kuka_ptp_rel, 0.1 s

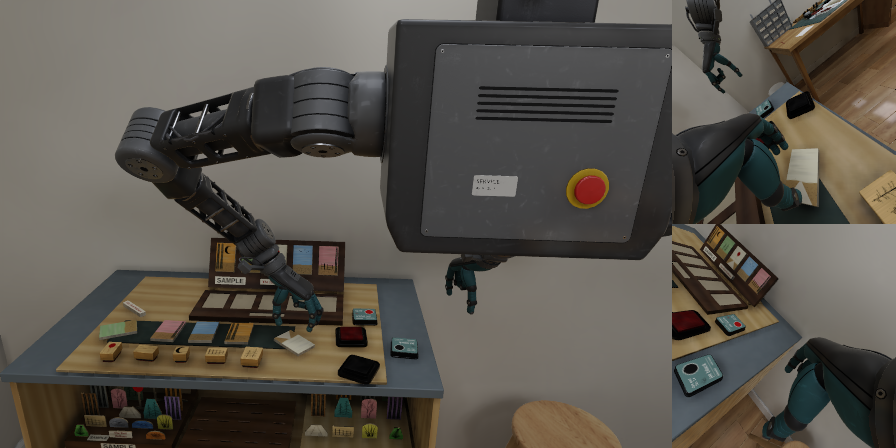R joints 49 42 -95 119 11 -64 75, 394 -60 123, -1 0 -100, 94 34 -1, 53, tips 15 0 124, 15 93 125, 6 44 74, -10 40 66. L joints 63 70 -110 96 122 -41 -98, 353 332 65, -1 5 -100, 11 99 5, 61, tips 15 -10 124, 24 -85 125, 6 -86 125, -10 -40 66. Torso joints 591. Base. Camera -620 209 652, 95 3 -33, 4 -100 2

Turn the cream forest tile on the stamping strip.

R: GRIP(53.3)
L: PTP_REL {A1 -0.43, A2 0.77, A3 -0.07, A4 0.81, A5 -0.18, A6 2.73, A7 2.92}
L: GRIP(62.0)
